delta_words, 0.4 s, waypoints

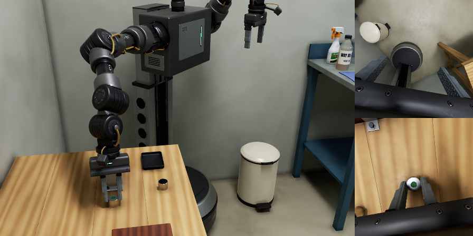R -189 647 831, 7 96 -29, -97 0 -24, 29. L 319 339 1457, 0 100 0, -59 0 -81, 110. Camera 677, 0 43 90, 100 0 0

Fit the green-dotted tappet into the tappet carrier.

R up 11 tipaway 0 close 29 L right 0
